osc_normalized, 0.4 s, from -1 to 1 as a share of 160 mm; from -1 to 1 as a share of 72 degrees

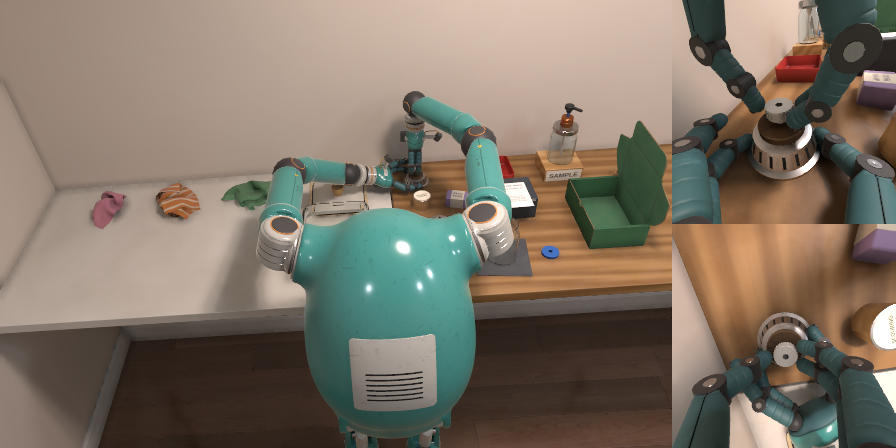R 650 -135 59, 0 -1 -100, -99 12 0, 26, tips 0 -22 145, 12 22 147, -12 21 146. L 645 -130 19, 24 -92 -31, -97 -21 -14, 78, tips 0 41 146, 12 -69 147, -12 -40 146. Base. Camera -953 37 1216, 76 5 -65, 0 -100 -8

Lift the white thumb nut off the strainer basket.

[-0.002, -0.005, 0.004, -0.004, 0.001, -0.663, 0.54, 0.000, -0.017, 0.000, 0.000, 0.000, 0.000, 0.000, 0.000, 0.000, 0.000, 0.000, 0.000, 0.000, 0.000, 0.000, -0.01, 0.000, 0.000, 0.000, 0.000, 0.000, 0.000, 0.000, 0.000, 0.000, 0.000, 0.000, 0.000]
